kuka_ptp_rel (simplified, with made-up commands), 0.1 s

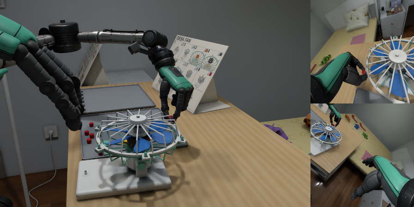R joints 107 79 -51 126 -80 90 -154, 419 -239 322, 0 0 -100, 91 42 0, 96, tips 15 -12 123, 21 106 124, 4 106 125, -13 107 122, -28 104 102. L joints 110 57 -95 87 111 -58 -13, 605 213 140, -13 -13 -98, -76 65 2, 3, tips 15 -33 124, 16 -58 126, 6 -44 66, -10 -42 58, -22 -41 53. Torso joints 158. Base. Camera 574 -510 442, -2 94 -34, 100 2 -1

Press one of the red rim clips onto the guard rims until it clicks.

L: PTP_REL {A1 -0.08, A2 -0.03, A3 0.00, A4 -0.05, A5 -0.01, A6 0.06, A7 -0.04}
L: GRIP(0.0)
L: SET_thumb({thumb_x 0.2, thumb_y -1.0, thumb_z -0.5})
L: SET_index({index_x -0.1, index_y 1.4, index_z -1.2})
